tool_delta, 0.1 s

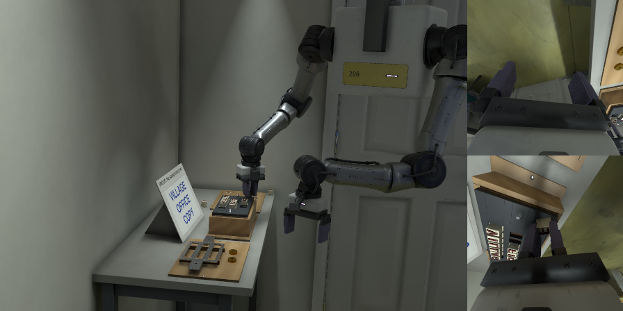R 78 512 1891, 0 100 0, 92 0 40, 19. L 212 474 1352, 0 100 0, -79 0 62, 94. Base. Camera 612, 1 19 98, 100 -3 0

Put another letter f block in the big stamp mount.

R500500491500500500481 B500500500
